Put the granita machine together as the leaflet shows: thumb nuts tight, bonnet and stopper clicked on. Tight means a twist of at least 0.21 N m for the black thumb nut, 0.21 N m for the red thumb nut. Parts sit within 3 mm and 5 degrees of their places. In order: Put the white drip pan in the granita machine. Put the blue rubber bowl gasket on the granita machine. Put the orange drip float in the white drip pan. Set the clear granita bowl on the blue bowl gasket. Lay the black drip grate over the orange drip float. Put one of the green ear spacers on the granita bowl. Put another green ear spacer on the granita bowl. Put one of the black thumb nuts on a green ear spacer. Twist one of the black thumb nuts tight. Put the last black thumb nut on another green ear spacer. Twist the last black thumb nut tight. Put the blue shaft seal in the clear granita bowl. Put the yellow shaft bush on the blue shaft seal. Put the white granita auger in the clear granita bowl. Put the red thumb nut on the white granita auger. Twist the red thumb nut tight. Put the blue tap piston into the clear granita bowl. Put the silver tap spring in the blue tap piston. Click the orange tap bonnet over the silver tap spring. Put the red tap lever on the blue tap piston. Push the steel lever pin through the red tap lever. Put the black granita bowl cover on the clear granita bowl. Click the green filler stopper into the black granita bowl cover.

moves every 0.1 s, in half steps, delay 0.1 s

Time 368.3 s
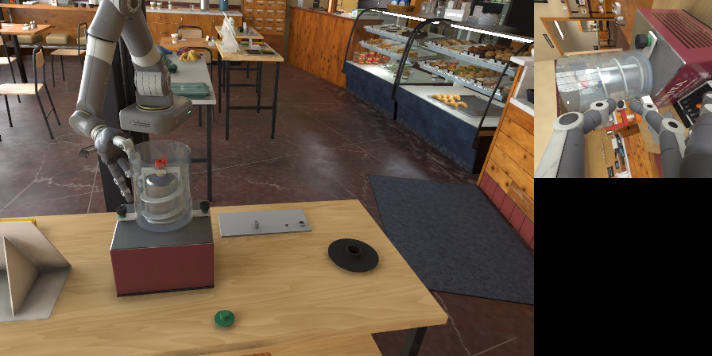C528 R411633503574527439488595528021t500477676i530625657m500521678r470625657e390523567

hold
hold
R501484502
R504464505
R513438510
R527418515
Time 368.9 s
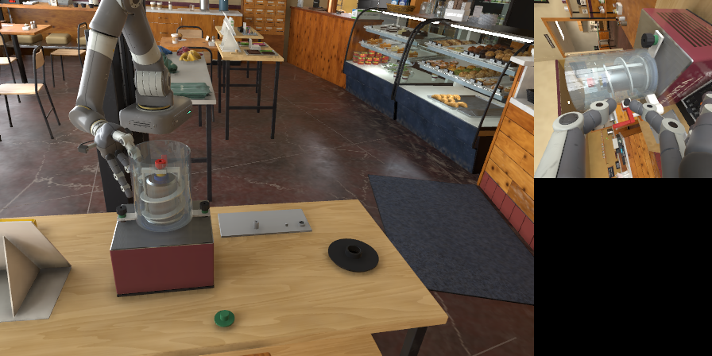C528 R412628504574527439489595528021t500477676i530625657m500521678r470625657e390520571

R541410521
R555408526
R569412530
R583420532
R596430527
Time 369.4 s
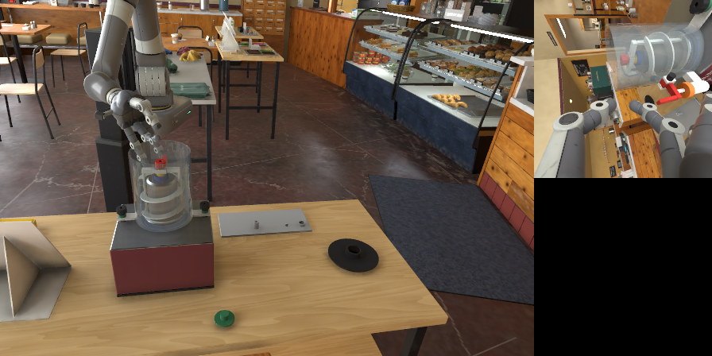C528 R427603510574527439489595528021t500477676i530625657m500521678r470625657e393505604

R602438517
R598448503
R589454487
R571464478
R553472474
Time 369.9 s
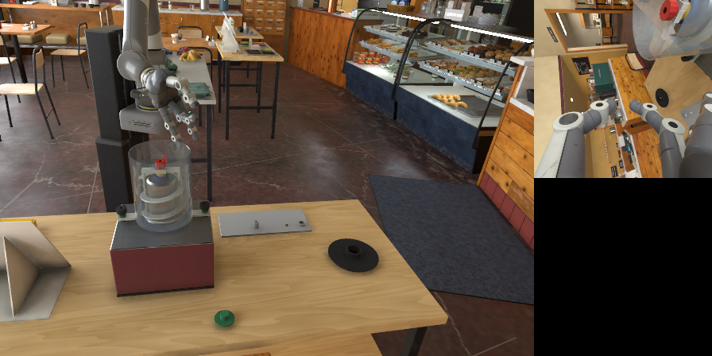C528 R453588512574527439489595528021t500477676i530625657m500521678r470625657e390502625

R536478478
R522486483
R511494491
R503498498
hold
